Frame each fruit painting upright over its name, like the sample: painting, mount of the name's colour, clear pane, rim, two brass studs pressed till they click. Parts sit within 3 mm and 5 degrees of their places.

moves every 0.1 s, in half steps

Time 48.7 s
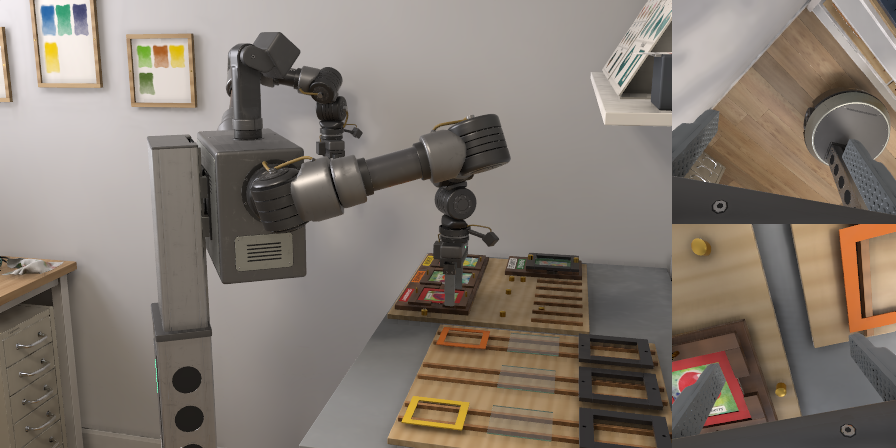C514 R562649671501600501472501404110e563555618 L493611822500600500527500404110e432527818

R511500368e492494374
R511500368e483494373
R511500368e474500373
R511500368e464506375
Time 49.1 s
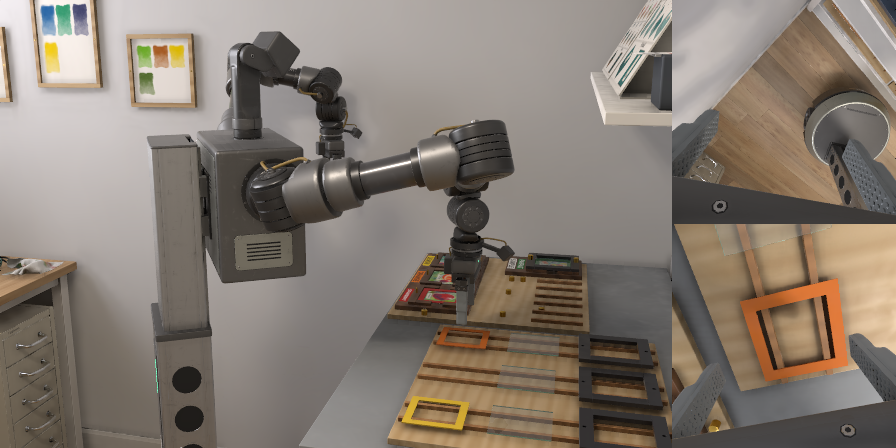C514 R564649646501600501472501404110e560555590 L492611822500600500527500404110e432527818

R510500370e456508377
R510500370e448510384
R512500371
R511500368
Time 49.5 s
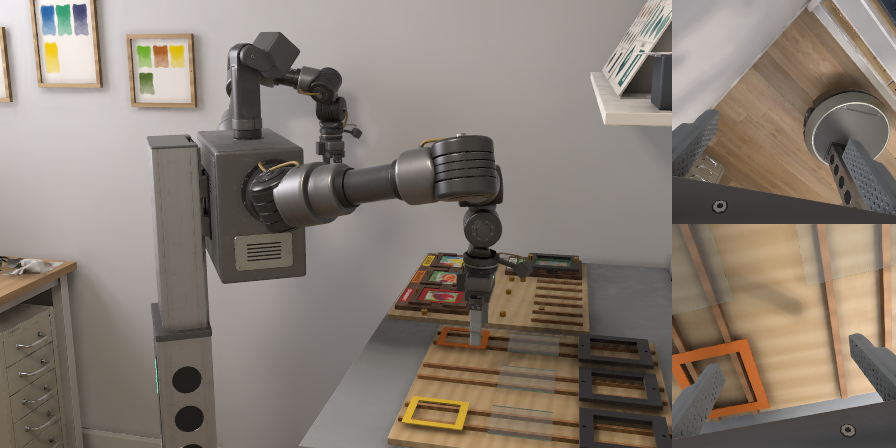C514 R567649614500600501472501404110e548557564 L492612822500600500527500404110e432527818

R510500370
R513500369
R513500369e426520422
R512500371
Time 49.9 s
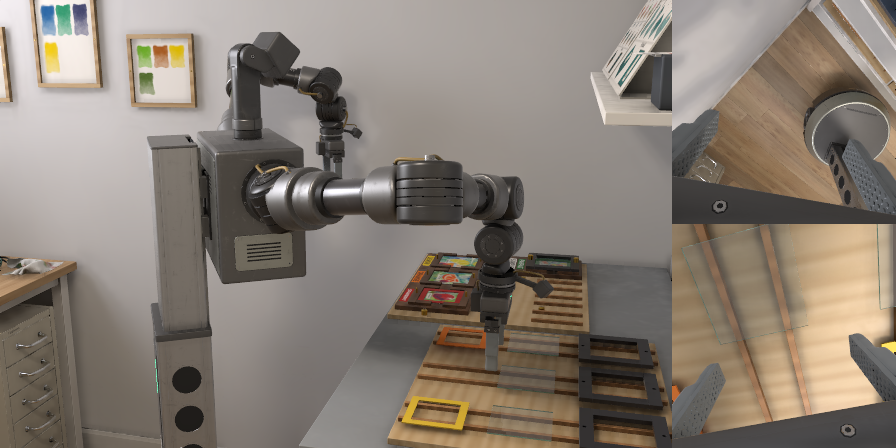C514 R569649586500600501472501404110e533563544 L492611822500600500527500404110e432527818

R512498371
R512500371
R512502371
R512508375e464512479
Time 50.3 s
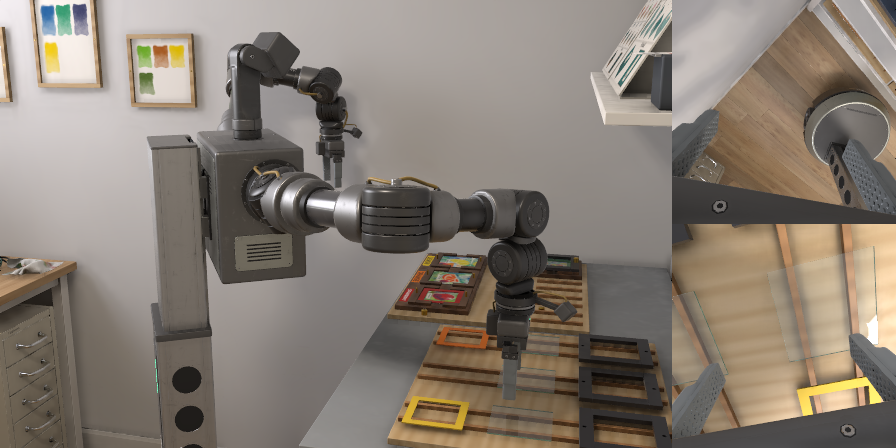C514 R571650558500600501472501404110e519570533 L492611822500600500527500404110e432527818

R511524411
R509538448
R505530478
hold
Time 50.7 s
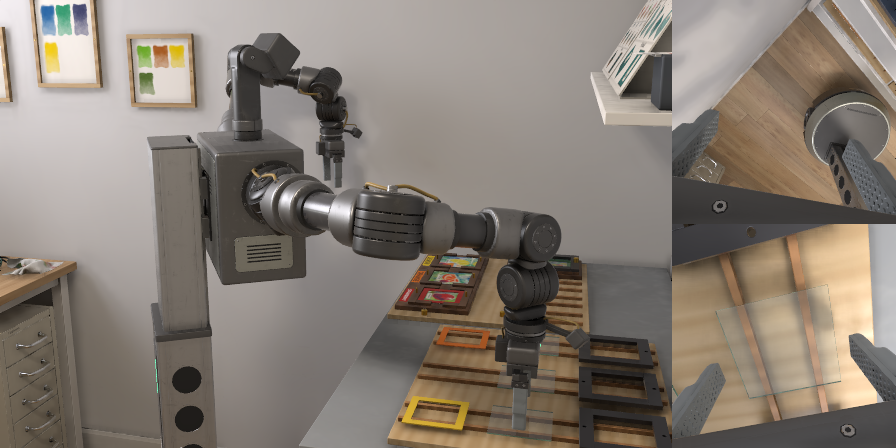C514 R572656548500600501472501404110e516572531 L493611822500600500527500404110e432527818

hold
R500498500
R500500500
R500512500
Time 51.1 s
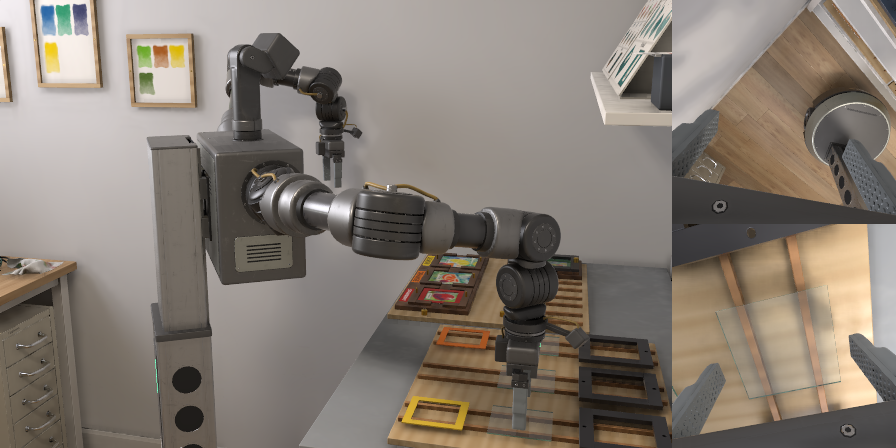C514 R572656548501600500472500404110e516572531 L492611822500600500527500404110e432527818

R499524502
R499526502
R500520500
R500510500
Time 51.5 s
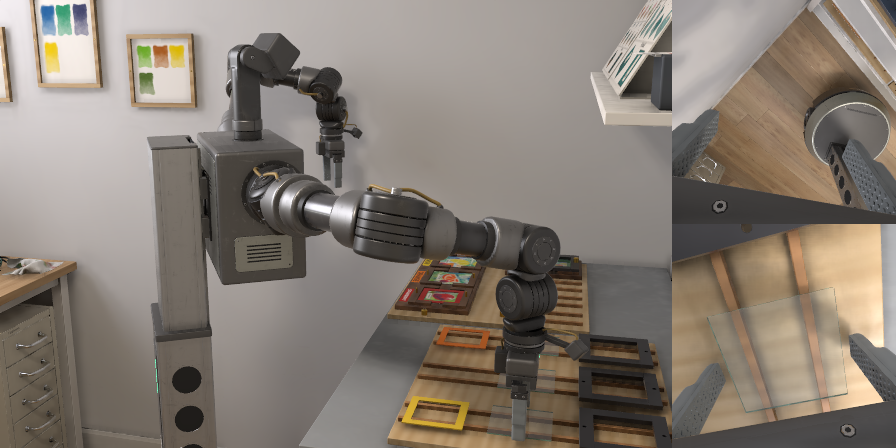C514 R572661548500600500472500404110e517573532 L493611822500600500527500404110e432527818

R500504500
hold
hold
R500500500500500500486
hold
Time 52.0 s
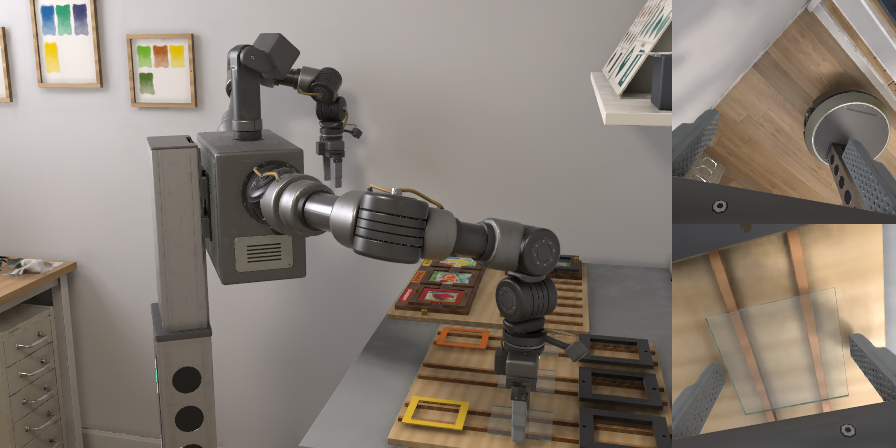C514 R572661548500600500472500404107e517573532 L492611822500600500527500404110e432527818

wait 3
R500500500500500500496
hold
hold
R500472504
R499444515
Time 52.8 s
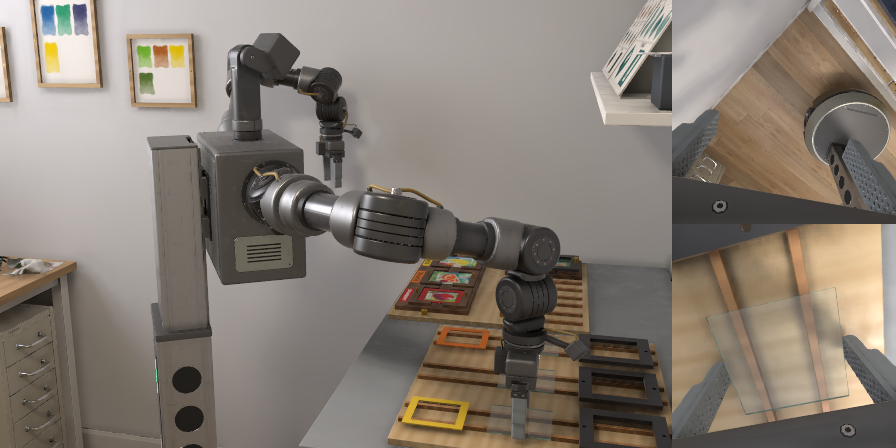C514 R572661548500600500472500404099e517573531 L492611822500600500527500404110e432527818

R495440552
R493452591
R490472617
R489490628
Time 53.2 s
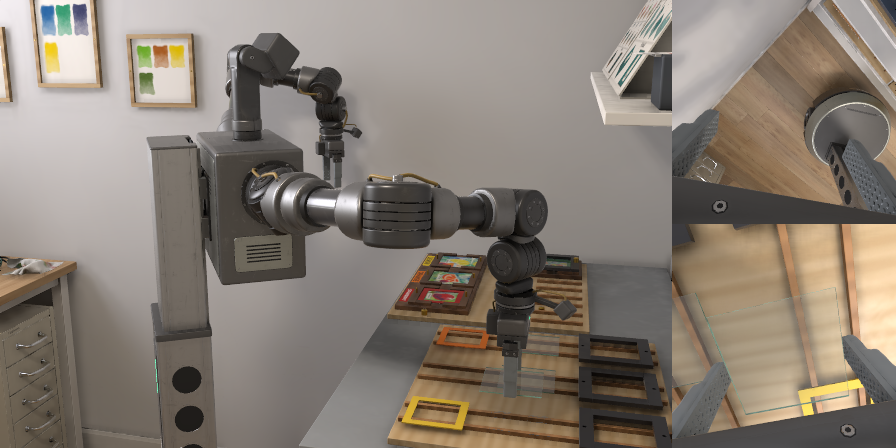C514 R571649562501600500472500404099e521568535 L492611822500600500527500404110e432527818

R488500629
R487502631
R489500632
R489500632e575468580
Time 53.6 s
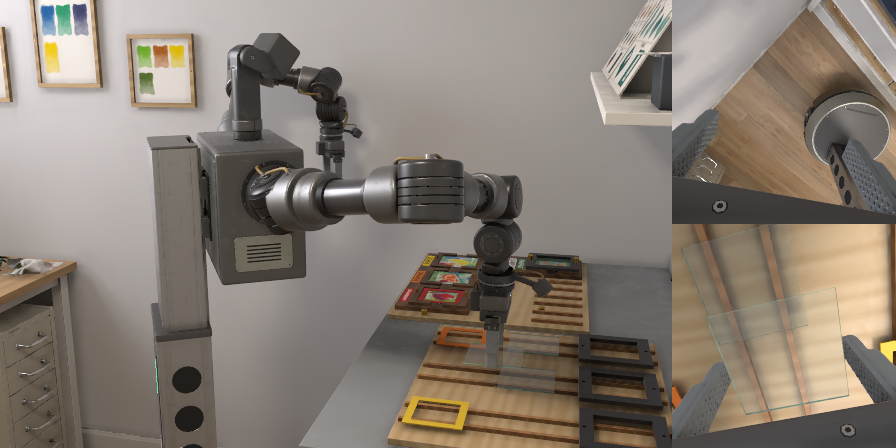C514 R569649593501600499472499404099e535562546 L492611822500600500527500404110e432527818

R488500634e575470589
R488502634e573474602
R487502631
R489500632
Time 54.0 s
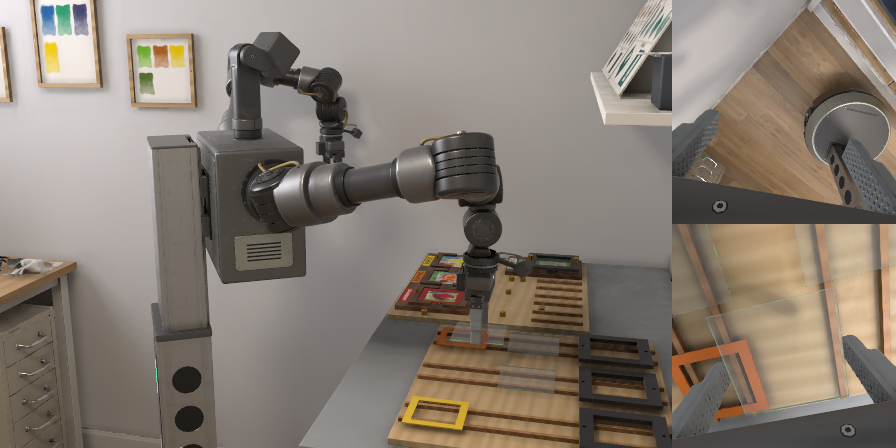C514 R566649621501600499472500404099e551556568 L492612822500600500527500404110e432527818

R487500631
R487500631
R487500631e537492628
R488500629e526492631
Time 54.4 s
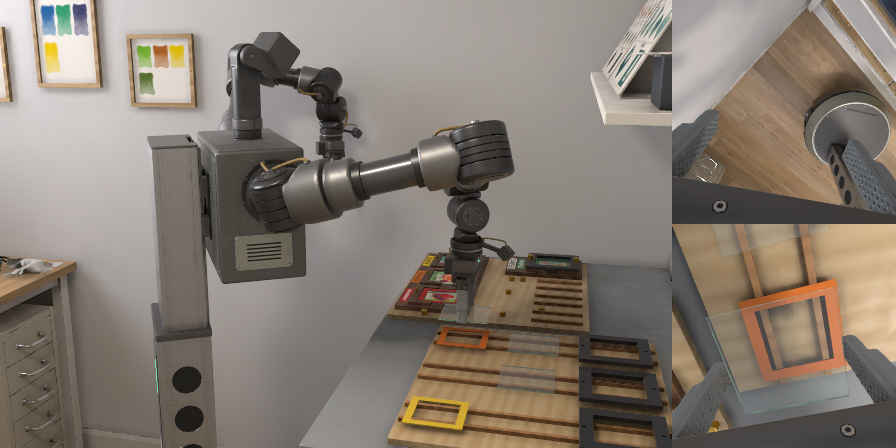C514 R564649649500600500472500404099e561555594 L493611822500600500527500404110e432527818

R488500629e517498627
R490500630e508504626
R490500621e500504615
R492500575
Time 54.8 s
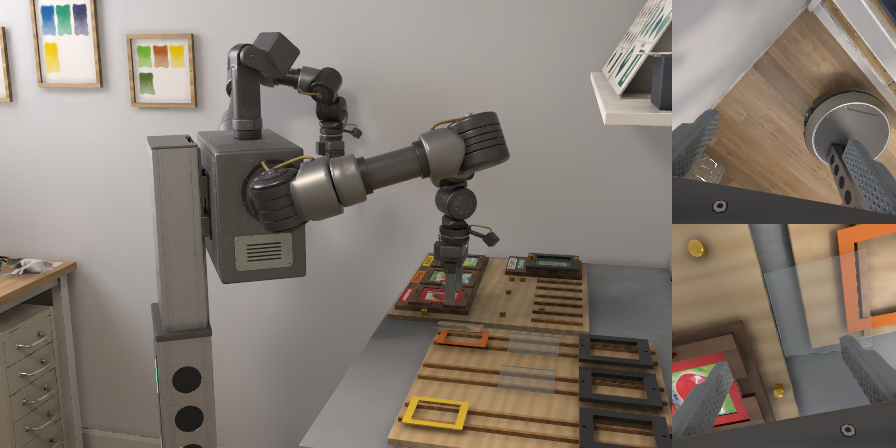C514 R562649674500600500472500404095e563555621 L492612822500600500527500404110e432527818

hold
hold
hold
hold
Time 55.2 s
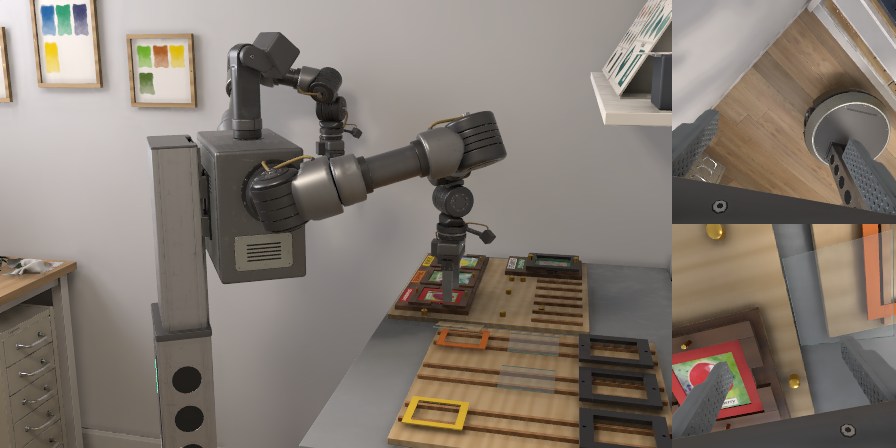C514 R561649679500600500472500404095e563555624 L492611822500600500527500404110e432527818

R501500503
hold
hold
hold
